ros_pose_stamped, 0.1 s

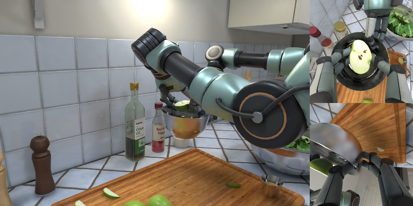R 601 11 191, -27 54 -80, -46 -80 -38, 0, tips 0 -7 145, 12 7 146, -12 5 146. L 635 79 238, 11 -66 -74, -97 -23 6, 37, tips 0 26 144, 12 -30 146, -12 -26 145. Camera 173 573 410, 75 -61 -24, -63 -78 1
right_pose: {position: {x: 0.6014, y: 0.0109, z: 0.1911}, orientation: {x: -0.927, y: 0.196, z: 0.200, w: 0.248}}
right_gripper: {position: 0.0000}
right_thumb: {thumb_x: 0.0000, thumb_y: -0.0073, thumb_z: 0.1449}
right_index: {index_x: 0.0115, index_y: 0.0072, index_z: 0.1459}
right_middle: {middle_x: -0.0115, middle_y: 0.0055, middle_z: 0.1455}
left_pose: {position: {x: 0.6354, y: 0.0791, z: 0.2376}, orientation: {x: 0.739, y: -0.571, z: 0.264, w: 0.242}}
left_gripper: {position: 0.0372}
left_thumb: {thumb_x: 0.0000, thumb_y: 0.0263, thumb_z: 0.1436}
left_index: {index_x: 0.0115, index_y: -0.0301, index_z: 0.1461}
left_middle: {middle_x: -0.0115, middle_y: -0.0260, middle_z: 0.1452}

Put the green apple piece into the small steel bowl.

right_pose: {position: {x: 0.6014, y: 0.0105, z: 0.1917}, orientation: {x: -0.927, y: 0.196, z: 0.199, w: 0.249}}
right_thumb: {thumb_x: 0.0000, thumb_y: 0.0227, thumb_z: 0.1249}
right_index: {index_x: 0.0115, index_y: -0.0197, index_z: 0.1300}
right_middle: {middle_x: -0.0115, middle_y: -0.0166, middle_z: 0.1335}
left_pose: {position: {x: 0.6376, y: 0.0694, z: 0.2081}, orientation: {x: 0.744, y: -0.579, z: 0.250, w: 0.221}}
left_gripper: {position: 0.0223}
left_thumb: {thumb_x: 0.0000, thumb_y: -0.0035, thumb_z: 0.1314}
left_index: {index_x: 0.0115, index_y: -0.0016, index_z: 0.1367}
left_middle: {middle_x: -0.0115, middle_y: -0.0028, middle_z: 0.1377}
